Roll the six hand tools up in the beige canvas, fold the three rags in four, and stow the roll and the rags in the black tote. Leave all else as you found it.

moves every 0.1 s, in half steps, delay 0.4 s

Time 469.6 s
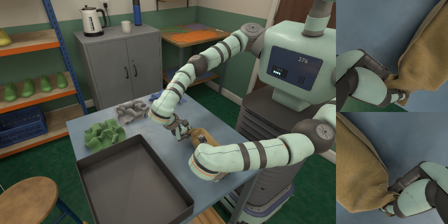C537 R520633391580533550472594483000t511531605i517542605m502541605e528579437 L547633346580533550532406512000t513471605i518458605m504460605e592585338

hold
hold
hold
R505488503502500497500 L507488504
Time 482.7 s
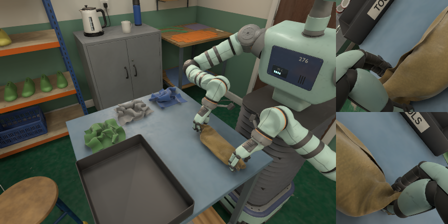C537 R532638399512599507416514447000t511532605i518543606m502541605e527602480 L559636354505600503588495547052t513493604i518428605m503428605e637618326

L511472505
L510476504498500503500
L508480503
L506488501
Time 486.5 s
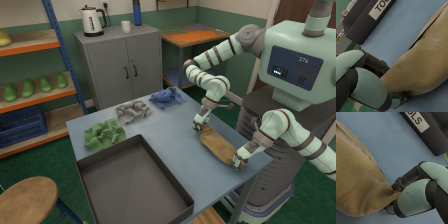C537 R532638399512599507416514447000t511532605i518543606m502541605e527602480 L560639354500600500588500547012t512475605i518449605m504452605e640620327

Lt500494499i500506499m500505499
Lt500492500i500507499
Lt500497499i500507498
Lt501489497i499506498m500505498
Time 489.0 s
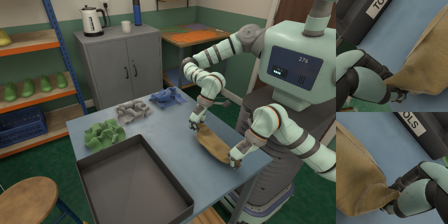C537 R527633396517598511417521448000t511532605i518543606m502541605e524597476 L554633351517598510587480546000t512470606i518457606m503459606e628613325

R456496472504500493500 L454496471504500493500
R454500471503500495500 L454502471503500495500
R454504471502500497500 L454506471
R456508472 L454508471500500500500
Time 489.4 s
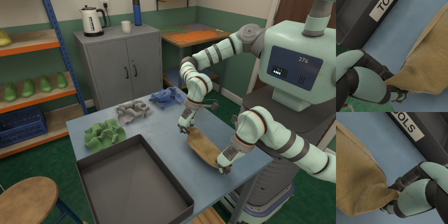C537 R515631388526595517420531450000t511532605i518543606m502541605e523592466 L542631343527595517584468544000t513470606i518457606m503459606e616605325

R458510473 L459510472
R465516480497500505500 L467516477497500505500
R475520487494500510500 L476520485494500510500
R488516493492500514500 L488514493492500514500
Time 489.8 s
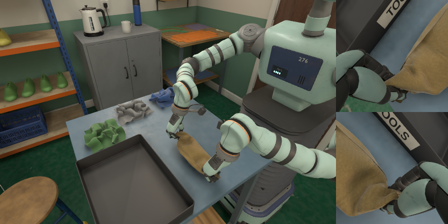C537 R505632382531593520421536450000t511532605i518543606m502541605e523591459 L533632338531593519582464543000t513470606i518457606m503459606e610602328

R497508498492500514500 L495508497492500514500
R500502500493500512500 L500504500492500514500
R502500501493500512500 L503500499492500514500
R502498501493500512500 L503498499493500512500
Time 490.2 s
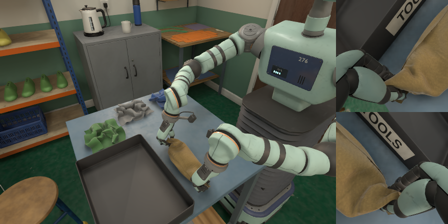C537 R497636377528594518420533450000t511532605i518543606m502541605e525591454 L524636333529594518583466544000t513470606i518457606m503459606e605599331

R502498501493500512500 L503498502493500512500
R502500504493500512500 L503498502492500514500
R502498504493500512500 L503498502493500512500
R503498502493500512500 L503498502494500510500
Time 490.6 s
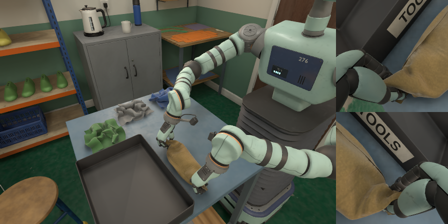C537 R496638377519597512417522448000t511532605i518543606m502541605e525594457 L523638332519598511586478546000t513470606i518457606m503459606e609602330

R502498501495500508500 L502498501495500508500
R503498499497500505500 L502498501
hold
hold
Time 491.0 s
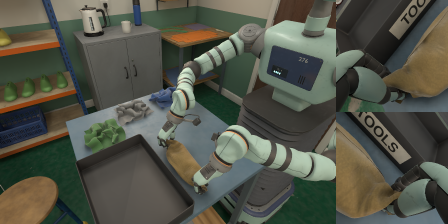C537 R496638377510599506416512447000t511532605i518543606m502541605e525596460 L523638332510599506588489547000t513470606i518457606m503459606e612605329

hold
hold
hold
hold
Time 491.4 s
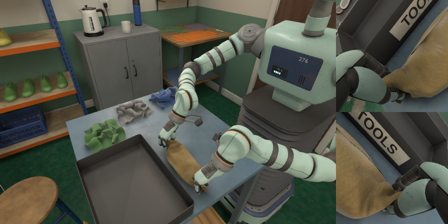C537 R496638377506600504415507447000t511532605i518543606m502541605e525597462 L523638332506600504588493547000t513470606i518457606m503459606e614606328

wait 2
Rt506533482i498478488 Lt505462480i497523488m502514492
R501496503t504523489i499487493m501498497 Lt503474488i499513494m501505496
Rt502500498i500507500m500513501 L503496499t501498497i500492500m500487500
Rt502482500i501519500m500519501 Lt500515499i501480500m500477499
Rt503478501i502520500m501521501 L502496501t500520499i502480500
Ri501517500 Li501483499m500486499
Rt500492500i500508500 Lt500508499i500493499
Ri500502500 Lt500502500
hold
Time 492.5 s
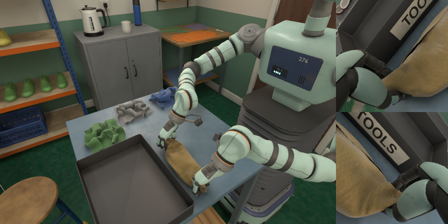C537 R496638377506600504415507447018t512525604i517555606m502556605e525597462 L523638331506600504588493547019t513475605i518445606m503443606e614606328

hold
Rt500501500
hold
R501494503 L503494499m500501500
hold
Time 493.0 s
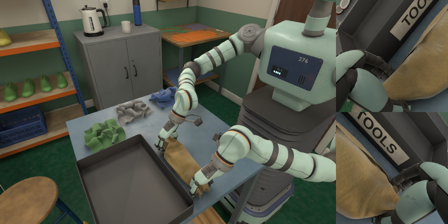C537 R496638377506600504415507447041t513513605i518566606m503566606e525597462 L523638332506600504588493547041t513487604i518434605m503434605e614606328

hold
R502492501 L503492499
R501488503 L503488499
R502480504 L503480499
R501470506 L504470498
R500464504 L504464498
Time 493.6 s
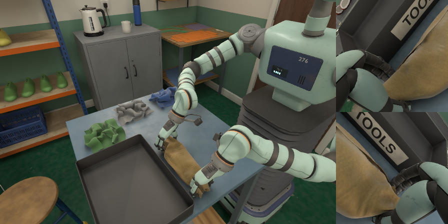C537 R496638377506600504415507447040t513513605i518566606m503566606e525597462 L523638331506600504588493547040t513487604i518434605m503435605e614606328

R500462504 L506462499
R500460504 L507462497
R500462504 L504462498
R500462504 L504462498
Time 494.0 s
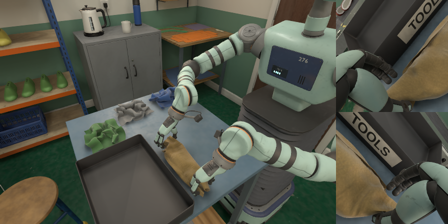C537 R495633378506600504415507447040t513513605i518566606m503566606e524595463 L524633331506600503588493547040t513487604i518434605m503435605e613605327

R502462508500498500500 L509464501499502502500
R513466520499492502500 L519466514498506503500
R525470532498484503500 L529468525498510503500
R531468541495480504500 L537468535498514503500
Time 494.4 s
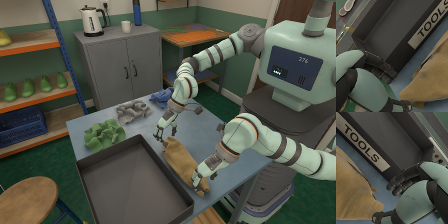C537 R495625378505600504415507447040t513513605i518566606m503566606e523592463 L524625330506600504588493547040t513487604i518434605m503435605e612602326

R533466542495478504500 L539466539497516505500
R531470541498480503500 L535468534498516503500
R526474533498482503500 L531474529501514503500
R520480524499486502500 L524480522501510503500
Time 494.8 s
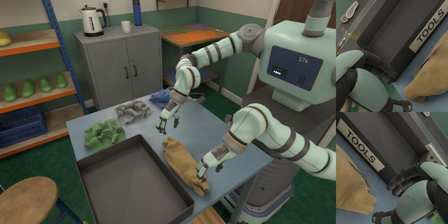C537 R498619383503600502420504440040t513513605i518566606m503566606e521590468 L529619333504600502591496542040t513487604i518434605m503435605e614601324

R514486516500490500500 L515486514499506502500
R506492509 L507492507
R502496504
hold
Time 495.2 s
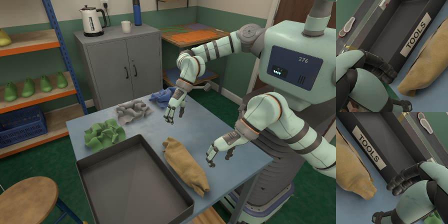C537 R504613391500600500430500429040t513513605i518566606m503566606e520588479 L536613340500600500595500531040t513487604i518434605m503435605e618602322

hold
hold
hold
B500495500
B499486500
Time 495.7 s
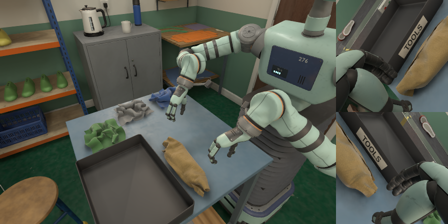C537 R505612393500600500432500427040t513513605i518566606m503566606e520588482 L537612342500600500596500530040t513487604i518434605m503435605e619602321

B498475500
B497466500
B497457500
B496450500
B495444500
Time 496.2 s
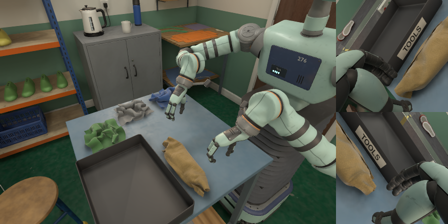C537 R503612397500600501432500427040t513513605i518566606m503566606e518588487 L535612346500600500596500530040t513487604i518434605m503435605e616602326

B495439500
R503496502 L503496502 B495436500
B495434500
B495434500
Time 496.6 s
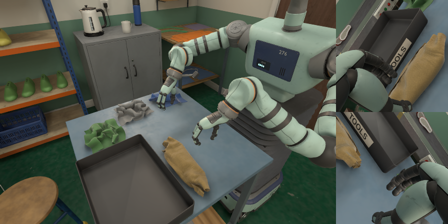C537 R494612414500600500432500427040t513513605i518566606m503566606e511588501 L526612363500600500596500530040t513487604i518434605m503435605e609602340

B495435500
B495438500
B495442500
B495448500
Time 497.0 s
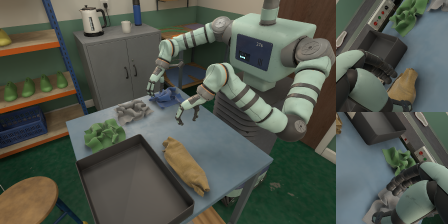C537 R481612439500600500432500427040t513513605i518566606m503566606e498588525 L512612388500600500596500530040t513487604i518434605m503435605e596602364

B496456500
B497464500
B498473500
B499483500
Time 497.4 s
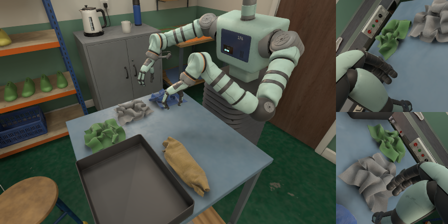C537 R467612466500600500432500427040t513513605i518566606m503566606e482588555 L499612415500600500595500530040t513487604i518434605m503435605e581602394

B500493500
hold
hold
hold
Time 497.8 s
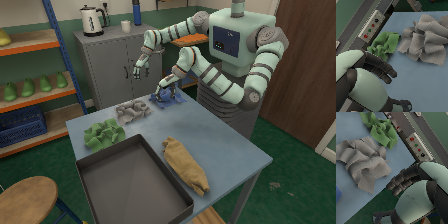C537 R461612477500600500432500427040t513513605i518566606m503566606e477588564 L493612426500600500595500530040t513487604i518434605m503435605e576602404

hold
hold
hold
hold
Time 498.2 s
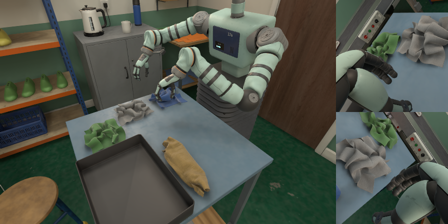C537 R461612477500600500432500427040t513513605i518566606m503566606e476588566 L493612425500600500595500530040t513487604i518434605m503435605e575602405

hold
R506498501500496500500t500496500i500504500m500504500 L505498503500504500500t500504500i500496500m500496500
R511500505500492500500 L508500510500508500500
R518502509500486500500 L511502516500514500500t500503500
